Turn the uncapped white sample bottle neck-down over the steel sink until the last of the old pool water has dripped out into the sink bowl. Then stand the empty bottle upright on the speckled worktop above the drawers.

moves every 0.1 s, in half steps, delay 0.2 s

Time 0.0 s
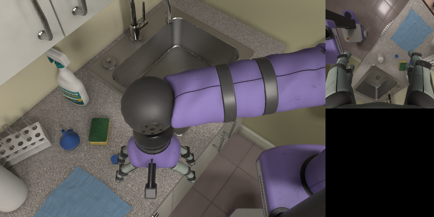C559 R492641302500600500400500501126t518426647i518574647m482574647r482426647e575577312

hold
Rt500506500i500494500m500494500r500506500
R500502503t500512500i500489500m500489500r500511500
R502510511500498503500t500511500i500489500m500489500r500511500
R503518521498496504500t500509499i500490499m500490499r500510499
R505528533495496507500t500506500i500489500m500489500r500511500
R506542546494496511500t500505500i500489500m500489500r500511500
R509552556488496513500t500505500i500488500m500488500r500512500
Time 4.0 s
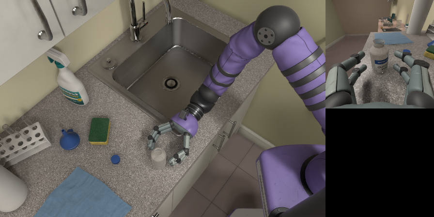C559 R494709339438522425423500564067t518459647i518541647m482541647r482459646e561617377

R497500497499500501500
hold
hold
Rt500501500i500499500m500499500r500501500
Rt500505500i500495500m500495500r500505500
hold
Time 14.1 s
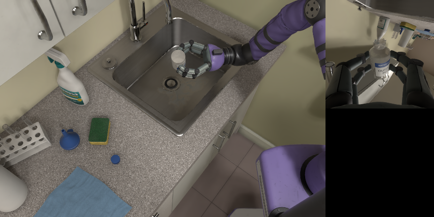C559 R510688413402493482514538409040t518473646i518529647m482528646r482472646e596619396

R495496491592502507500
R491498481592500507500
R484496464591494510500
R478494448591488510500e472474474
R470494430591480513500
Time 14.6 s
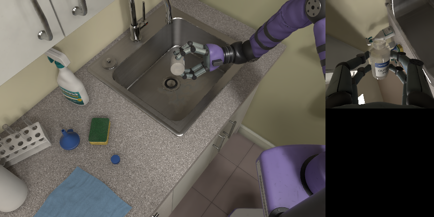C559 R509688410402502481508595469040t518473646i518529647m482528646r482472646e593613392

R464494417591470515500
R463496410589460522500
R463496407588452527500
R462496408586446534500
R460498407580444539500e452500476
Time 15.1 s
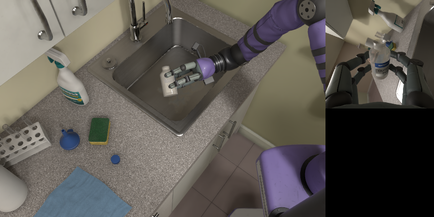C559 R500687388409510460487585551040t518473646i518529647m482528646r482472646e585608385

R462502406568444541500
R463504404560446540500
R465508406547452538500
R465512406535460533500
R465522406524466524500
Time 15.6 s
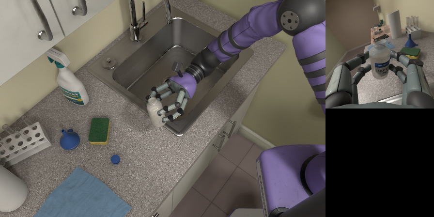C559 R491687361434518427432525569040t518473646i518529647m482528646r482472646e572608379

R467528409516474518500e450522477
R474540419509482510500
R479548431504488504500
R486554451500494500500
R491554468500498500500
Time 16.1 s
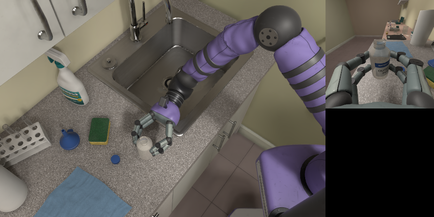C559 R483696337451521415414500550040t518473646i518529647m482528646r482472646e560614373

R495548483500498500500
R499538493
R500526497
R501516499
R501508499
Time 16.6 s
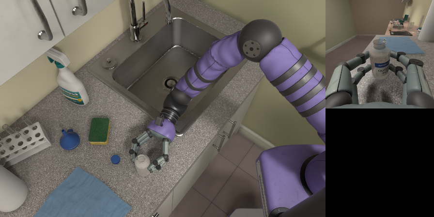C559 R481709330453520414412500548040t518473646i518529647m482528646r482472646e553625374

hold
R500502500
hold
hold
Rt500504499i500495499m500495499r500505499
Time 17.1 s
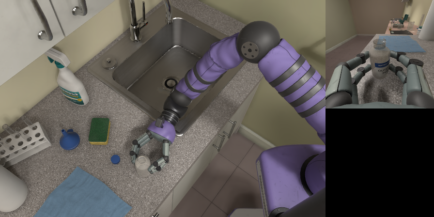C559 R481710330453520414412500548040t518473646i518529647m482528646r482472646e553626375

Rt499500500i500499500m500500501r500501500
R501500501t500499500i500501500m500501500r500499500
Rt500498500i500502500m500502500r500498500
Rt500498500i500502500r500498500
Rt500497500i500503500m500503500r500497500
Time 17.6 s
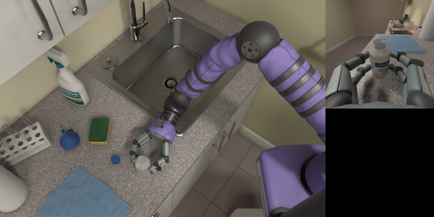C559 R481710330453520414412500548043t518471646i518530647m482530647r482471646e553626375

R501500501t500492500i500508500m500508500r500492500
R502498506501500499500t500487500i500513500m500513500r500487500
R508494515504500499500t500485500i500514500m500515500r500485500
R514486525504500499500r500489500
R525476540506502498500e519466497
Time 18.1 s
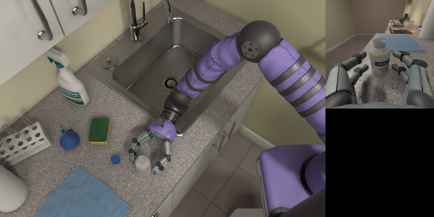C559 R481710331453522414412500548064t518460647i518540647m482540647r482461646e553626375

R529466551509500495500
R531450553510500494500
R528442553510500494500i500501500
R527438546509500495500
R522442537509500495500
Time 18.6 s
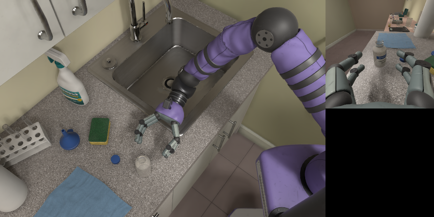C559 R488701344453530417413500549079t518452646i518547647m482548647r482453646e559616374

R514452525507498496500
R509466516506498498500
R506480510
R502488506
hold
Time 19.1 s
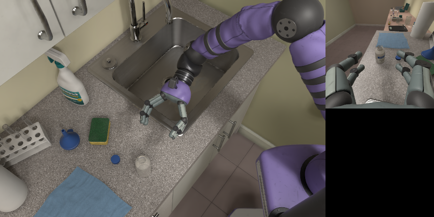C559 R493689352455537419412500548079t518452646i518548647m482548647r482453646e566604370

hold
hold
hold
hold
hold
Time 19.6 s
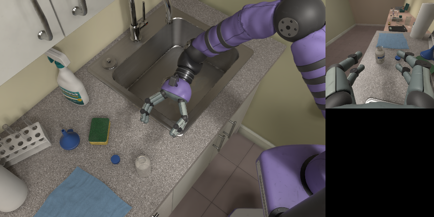C559 R493688352455537419412500548079t518452646i518548647m482548647r482453646e567603370

hold
hold
hold
hold
hold
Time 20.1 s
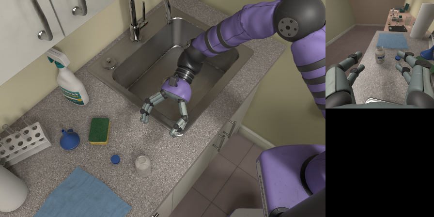C559 R493688352455537419412500548079t518452646i518548647m482548647r482453646e567603370

hold
hold
hold
hold
hold
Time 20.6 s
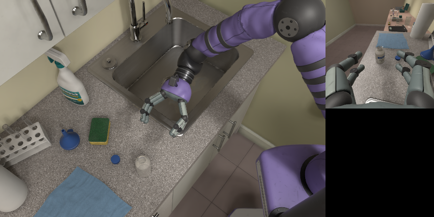C559 R493688352455537419412500548079t518452646i518548647m482548647r482453646e567603370

done
